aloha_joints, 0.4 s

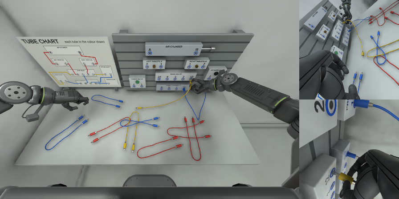R joints 66 56 -84 76 132 -39 111, 624 -238 147, 53 85 0, 0 0 -100, 3, tips 15 27 91, 15 47 91, 6 38 52, -9 36 47, -19 35 43. L joints 116 92 -125 120 112 -44 -49, 420 306 195, 16 -7 -98, -47 87 -14, 14, tips 14 -21 91, 14 -58 91, 5 -36 63, -8 -34 56, -18 -33 50. Torso joints 710. Base. Head 0 52. Camera 129 0 614, 62 0 -78, 0 -100 0
[2.024, 1.614, -2.189, 2.089, 1.959, -0.764, -0.862, 0.17, 0.014, -0.021, 0.091, 0.014, -0.058, 0.091, 0.005, -0.036, 0.063, -0.008, -0.034, 0.056, -0.018, -0.033, 0.050, 1.159, 0.984, -1.473, 1.325, 2.300, -0.680, 1.936, 0.04, 0.015, 0.027, 0.091, 0.015, 0.047, 0.091, 0.006, 0.038, 0.052, -0.009, 0.036, 0.047, -0.019, 0.035, 0.043, 0.710, 0.000, 0.000, 0.000, -0.001, 0.900]

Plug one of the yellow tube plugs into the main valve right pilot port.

[2.025, 1.614, -2.189, 2.089, 1.959, -0.764, -0.862, 0.18, 0.014, -0.020, 0.091, 0.014, -0.058, 0.091, 0.005, -0.036, 0.063, -0.008, -0.034, 0.055, -0.018, -0.033, 0.050, 1.186, 0.970, -1.504, 1.289, 2.338, -0.691, 1.908, 0.00, 0.016, 0.034, 0.088, 0.017, 0.041, 0.088, 0.006, 0.038, 0.052, -0.009, 0.036, 0.047, -0.018, 0.035, 0.043, 0.710, 0.000, 0.000, 0.000, -0.002, 0.897]
